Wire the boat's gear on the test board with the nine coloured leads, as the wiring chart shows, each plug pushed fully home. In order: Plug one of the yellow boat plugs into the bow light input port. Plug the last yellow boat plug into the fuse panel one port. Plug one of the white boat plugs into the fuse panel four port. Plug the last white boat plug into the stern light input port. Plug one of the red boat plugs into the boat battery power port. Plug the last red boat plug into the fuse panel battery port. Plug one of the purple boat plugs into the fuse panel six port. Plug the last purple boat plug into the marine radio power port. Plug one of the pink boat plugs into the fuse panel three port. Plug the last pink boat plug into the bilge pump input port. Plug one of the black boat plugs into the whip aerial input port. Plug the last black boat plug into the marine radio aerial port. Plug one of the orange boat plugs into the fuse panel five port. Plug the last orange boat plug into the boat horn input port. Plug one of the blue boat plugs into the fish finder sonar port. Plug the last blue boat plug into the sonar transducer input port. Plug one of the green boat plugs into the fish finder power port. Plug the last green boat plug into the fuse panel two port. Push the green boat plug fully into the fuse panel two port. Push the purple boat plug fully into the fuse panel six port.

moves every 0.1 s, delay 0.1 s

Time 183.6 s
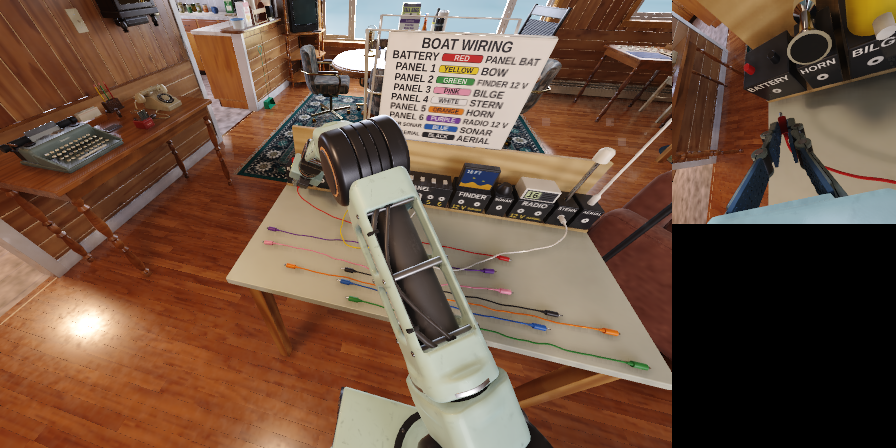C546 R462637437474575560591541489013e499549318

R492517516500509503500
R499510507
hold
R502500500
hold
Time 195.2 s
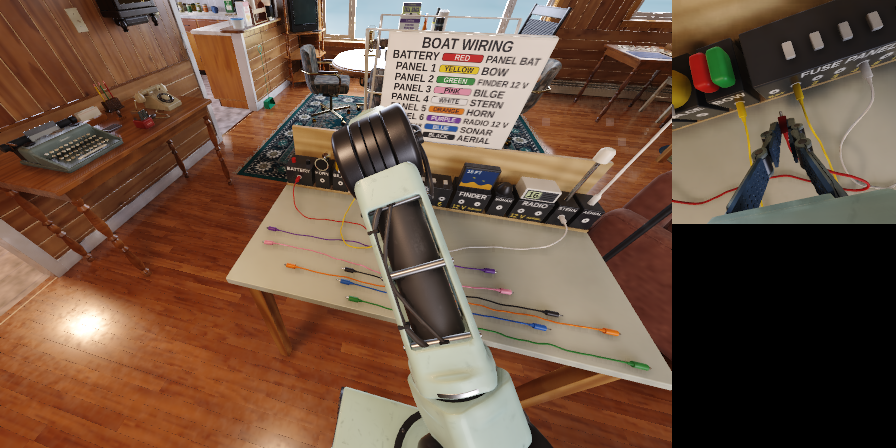C546 R533641424510593536597500474013e514541319

hold
hold
hold
hold
hold
hold
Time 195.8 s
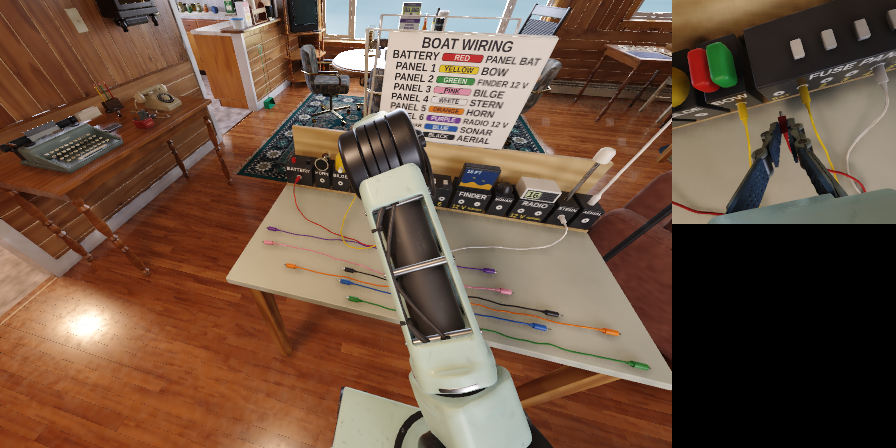C546 R533642425509593536597501476013e515541320

R501500499
hold
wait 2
R502499506
R505499511e500510507
R506500513e501512508
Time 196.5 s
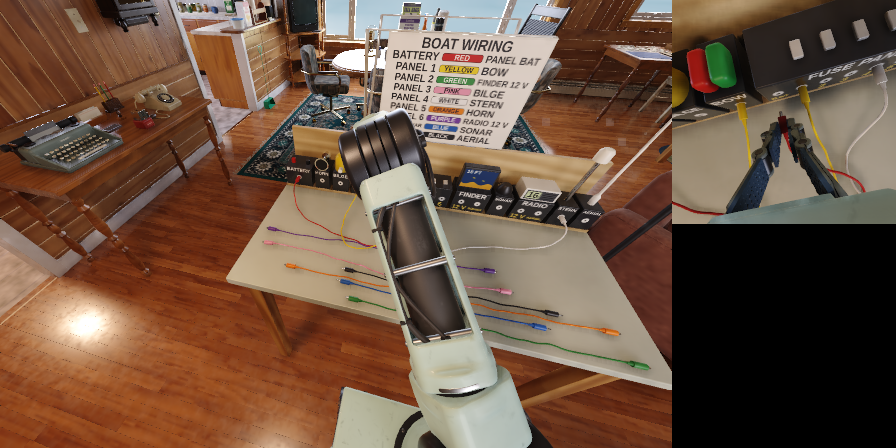C546 R534642426509593536597500476013e515543322

R504501512e504511508
R505500513
R504500513
R503499513
R503499513
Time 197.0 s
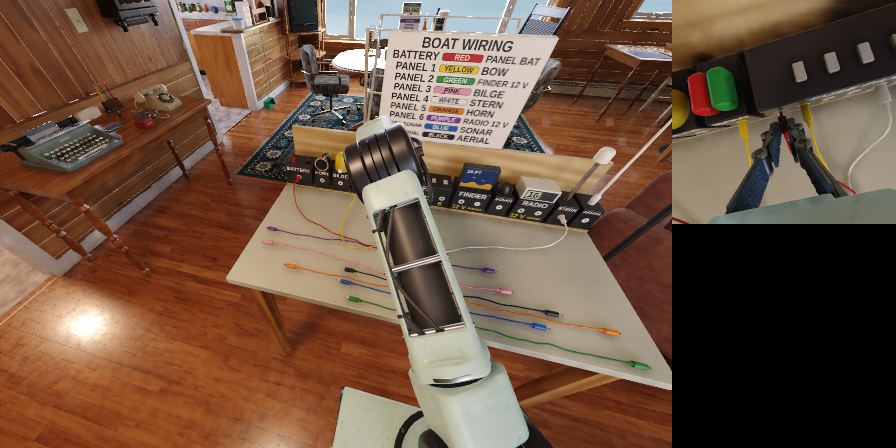C546 R536642433509593535597500476013e518549326

R502499511502500499500
hold
R500498503
R500499500
R499499499
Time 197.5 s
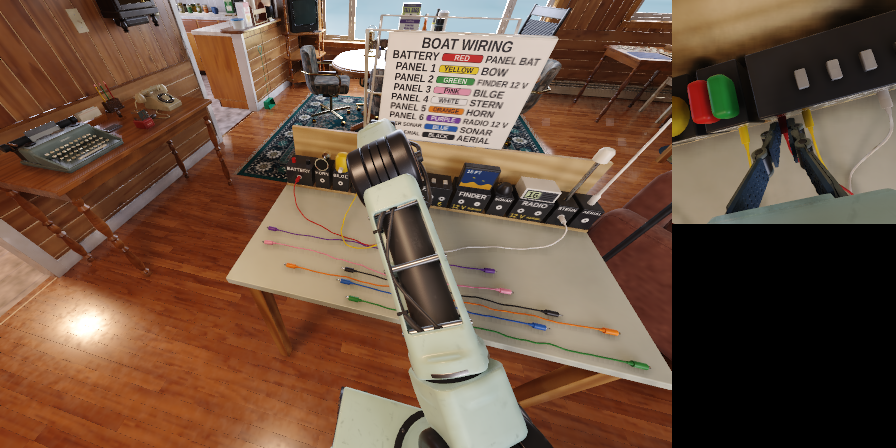C546 R536642434509593535597500476013e518550326

hold
hold
R500499500500500500515
R500499500500500500509
hold
